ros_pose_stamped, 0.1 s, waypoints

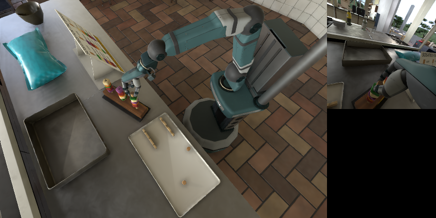R 639 66 185, 12 32 -94, 93 -36 0, 3, tips 16 34 124, 16 60 125, 7 45 63. Camera 583 477 810, -9 -43 -90, -97 23 -1
pose: {position: {x: 0.6391, y: 0.0663, z: 0.1846}, orientation: {x: -0.811, y: -0.559, z: -0.143, w: 0.098}}
gripper: {position: 0.0032}
thumb: {thumb_x: 0.0164, thumb_y: 0.0341, thumb_z: 0.1245}
index: {index_x: 0.0162, index_y: 0.0599, index_z: 0.1253}
middle: {middle_x: 0.0065, middle_y: 0.0448, middle_z: 0.0627}

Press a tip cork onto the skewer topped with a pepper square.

pose: {position: {x: 0.6392, y: 0.0664, z: 0.1793}, orientation: {x: -0.810, y: -0.561, z: -0.140, w: 0.098}}
gripper: {position: 0.0000}
thumb: {thumb_x: 0.0173, thumb_y: 0.0423, thumb_z: 0.1218}
index: {index_x: 0.0175, index_y: 0.0501, index_z: 0.1223}
middle: {middle_x: 0.0065, middle_y: 0.0449, middle_z: 0.0627}
